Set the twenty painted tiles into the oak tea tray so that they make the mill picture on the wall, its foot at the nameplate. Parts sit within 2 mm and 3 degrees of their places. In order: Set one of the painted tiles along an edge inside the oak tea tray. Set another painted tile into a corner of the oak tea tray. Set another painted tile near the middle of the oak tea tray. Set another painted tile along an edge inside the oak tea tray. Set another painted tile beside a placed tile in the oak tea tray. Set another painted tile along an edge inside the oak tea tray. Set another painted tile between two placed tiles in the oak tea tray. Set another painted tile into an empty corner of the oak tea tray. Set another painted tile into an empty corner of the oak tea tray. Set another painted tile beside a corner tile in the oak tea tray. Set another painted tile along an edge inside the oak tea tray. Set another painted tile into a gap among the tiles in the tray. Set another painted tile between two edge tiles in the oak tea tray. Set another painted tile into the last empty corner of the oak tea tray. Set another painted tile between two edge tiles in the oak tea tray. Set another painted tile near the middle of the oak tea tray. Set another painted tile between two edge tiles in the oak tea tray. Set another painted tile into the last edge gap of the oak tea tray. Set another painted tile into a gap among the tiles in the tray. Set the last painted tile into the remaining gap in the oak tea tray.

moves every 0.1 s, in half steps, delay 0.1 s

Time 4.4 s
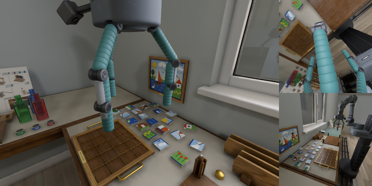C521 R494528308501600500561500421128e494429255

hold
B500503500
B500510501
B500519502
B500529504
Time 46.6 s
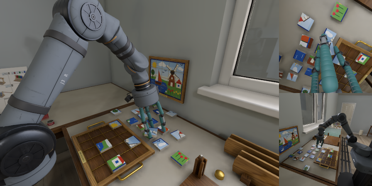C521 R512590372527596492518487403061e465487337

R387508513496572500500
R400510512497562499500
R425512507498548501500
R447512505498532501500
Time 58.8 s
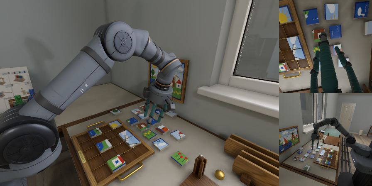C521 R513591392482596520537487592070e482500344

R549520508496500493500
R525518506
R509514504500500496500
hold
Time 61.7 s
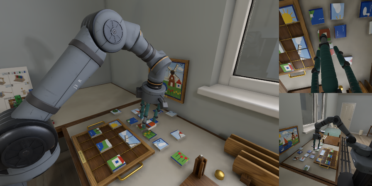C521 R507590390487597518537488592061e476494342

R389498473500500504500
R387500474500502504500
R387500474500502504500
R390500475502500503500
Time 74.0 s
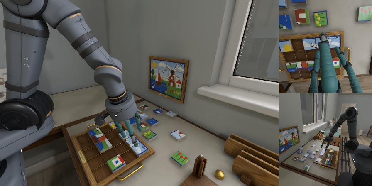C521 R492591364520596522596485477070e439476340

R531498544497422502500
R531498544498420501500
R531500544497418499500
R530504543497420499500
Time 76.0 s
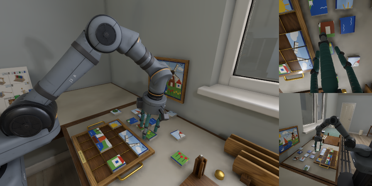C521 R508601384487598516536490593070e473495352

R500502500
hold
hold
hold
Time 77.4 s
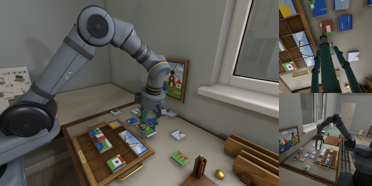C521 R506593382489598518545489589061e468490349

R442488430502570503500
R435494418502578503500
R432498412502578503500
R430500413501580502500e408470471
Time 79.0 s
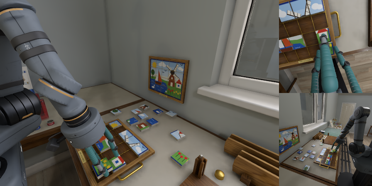C521 R469594335522596516591486460061e420475334

R498510501
R497520499
R497520499
R497516499e505510492
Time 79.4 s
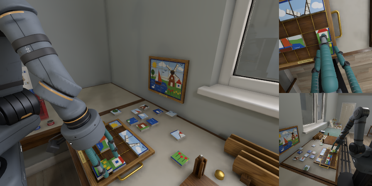C521 R469595335522596516591486460061e422475334

R499510498e497510495
R496504498500500500510
R498502497500500500509
hold
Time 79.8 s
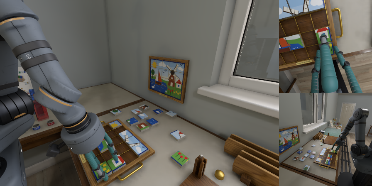C521 R468598334522596517591486460061e422477332

R500500500
hold
hold
R501484502
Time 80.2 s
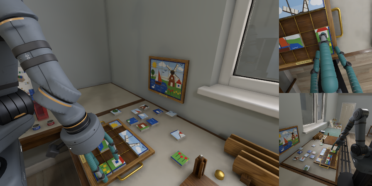C521 R468598334522596517591486460070e422477332

R504470502500498500500e476490510
R517468506500488500500e488496507
R534474510498476501500
R564482518498460501500
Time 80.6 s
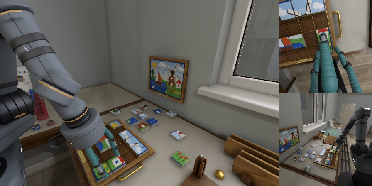C521 R469593335521596517592486464070e419476334

R586488524499444503500
R602494528498432501500
R614498532500424500500
R617500533500420500500
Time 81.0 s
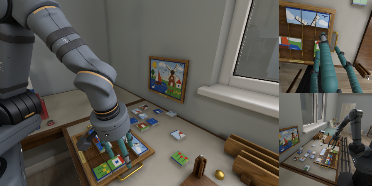C521 R487590339512597522599488502070e435479333

R618502530499420498500
R620504529498420497500
R616508527500422496500e615570506
R607512523501428497500
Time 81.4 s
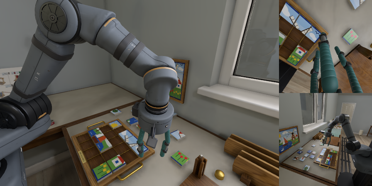C521 R512590345496598522581490558070e462490333

R593516519501436497500
R572518516501452495500
R550520510502468496500
R526516508502484496500
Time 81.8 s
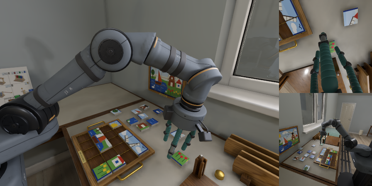C521 R531593349487598516546491588070e484505334

R511514503
hold
hold
R501500502
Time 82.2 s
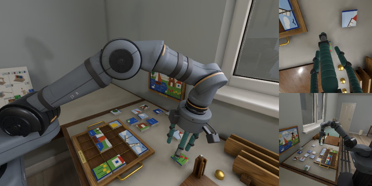C521 R535596350487598516539490591070e487509334

hold
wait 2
R496506498
R495512496
R495518496
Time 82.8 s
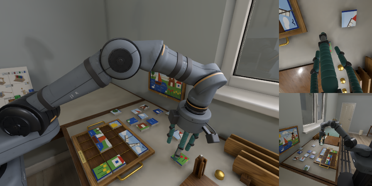C521 R535597350488598517540490591070e487509334

R499520498
R502516499
R502512499500500500487
hold
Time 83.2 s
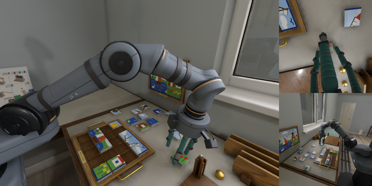C521 R534600349488598517540489591070e487510334

R498502501
hold
hold
hold
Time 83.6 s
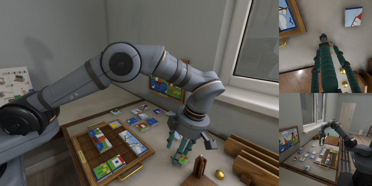C521 R534601349488598517540489591061e487510334

hold
hold
R500480500
R497460499
R483456499
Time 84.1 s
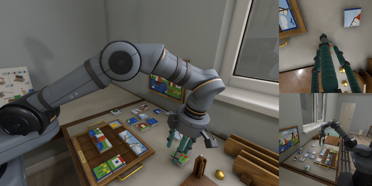C521 R534599349488598517540489591061e487510334

R462464499
R437472500501500502500
R416480496
R399488495502500503500
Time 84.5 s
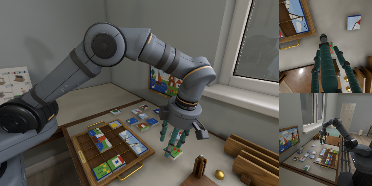C521 R526592349488598517540489591061e479501335

R388494494e412456508
R383498495502498503500
R379498495500498504500
R382498493500498504500
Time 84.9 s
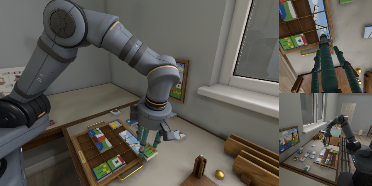C521 R500590348487597520540487591061e460491336

R383500495501498506500
R383502495
R385502494502500503500
R393504496502498503500
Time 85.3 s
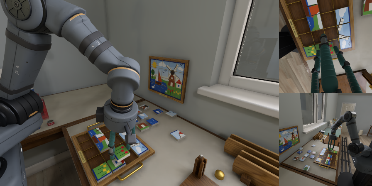C521 R474591347485597521540486591061e442483336

R407508497500498504500
R431510497
R452510498
R476510498501500502500
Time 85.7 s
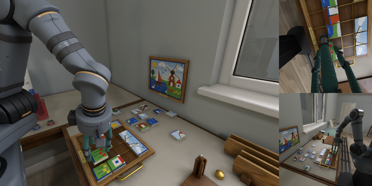C521 R456592346484596522539486591061e428478336

R493508500
hold
hold
R500500500
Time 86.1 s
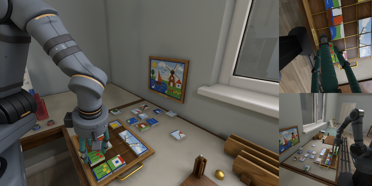C521 R454594346483596522539486591061e428478336

hold
R500502500
R502510499
R501518497
R501520497
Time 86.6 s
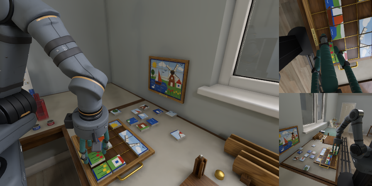C521 R454595346483596522539486591061e429479336

R500516500
R502510499
R502504496500500500510
R502502496500502500509
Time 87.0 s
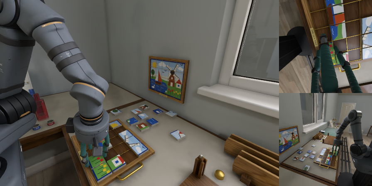C521 R455598346483596522539486591061e431480335

hold
hold
hold
hold
R501484502
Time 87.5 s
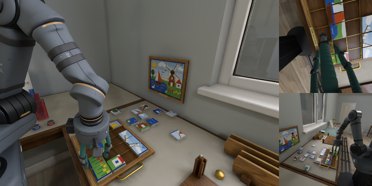C521 R455598345483596522540486591070e432480335

R503470505500502500500
R508468518500510500500
R518474538500524500500
R532480567497542499500
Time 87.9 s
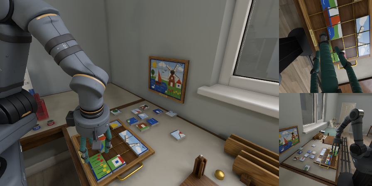C521 R456593348485596523545486588070e428478336

R546486589497556499500
R557494608497568499500e496510540
R566498619497578499500
R565500622498582501500
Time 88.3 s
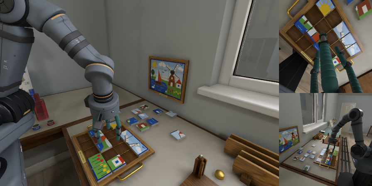C521 R465590365494597524574488566070e426479343

R567500621500582500500
R565504615499578498500
R560506609499576498500
R550506589500562500500
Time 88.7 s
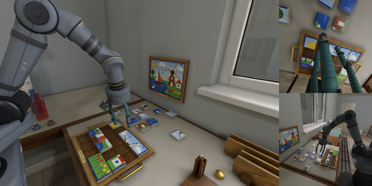C521 R481591393509598519599489507070e431483356

R540508567500548500500e517536548
R533508555500540500500e500556544
R527510549502534499500e492574537
R524514544499530498500e492576533
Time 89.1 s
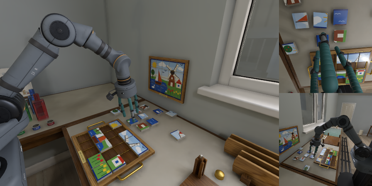C521 R488592406514598515596490474070e434491367

R519516528499524498500e498560524
R513514513e500534512
R505510504
hold
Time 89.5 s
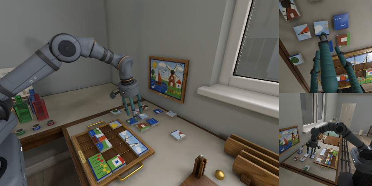C521 R492595413516598512590490459070e434504372

hold
hold
R502512499500504500500e497512499
R503524498e497526499
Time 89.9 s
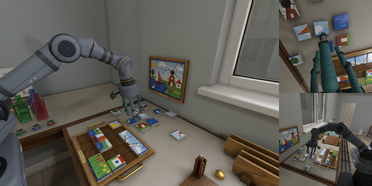C521 R492596413517598512590489458070e434504372

R501526497500502500500e497528499
R499518498500502500487e495522499
Re498512501
R501502502
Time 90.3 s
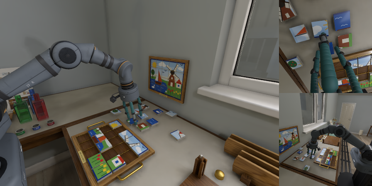C521 R492600413517598511589490456066e434510373

hold
hold
R500500500500500500495
hold
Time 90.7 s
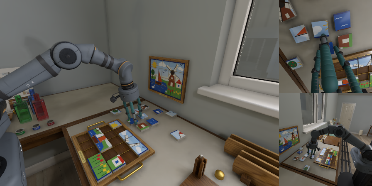C521 R493600413517598511589490456061e434510373

R500498500
R499482498
R498464497500496500500
R488460488502488499500
R475468473502476499500
